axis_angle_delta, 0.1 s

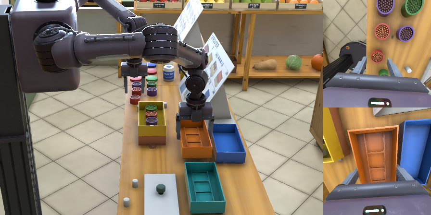R 518 -140 66, 0 0 -100, 99 -15 0, 99. L 366 281 61, 0 0 -100, 99 -15 0, 60. Base. Camera 137 -1403 840, 18 87 -45, 98 -20 2

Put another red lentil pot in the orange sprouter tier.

right position: 0.8 0.6 3.4; rotation: 0.00 0.00 1.00 11.0; gripper: 8.8
left position: 0.0 0.0 0.0; rotation: 0.88 -0.42 -0.20 0.1
base: 0.0 0.0 0.0
